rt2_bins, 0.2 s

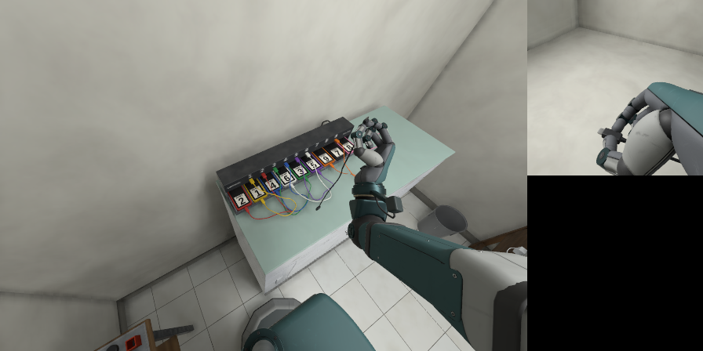R 330 423 502, -9 84 53, 99 11 0, 1, tips 20 35 107, 18 57 107, 6 45 63. Base. Head 60 55. Camera -24 235 784, 29 50 -82, 87 -50 0

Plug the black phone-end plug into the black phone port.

0 129 127 125 128 128 128 255 128 128 128 128 128 128 128 128 128 128 128 128 128 128
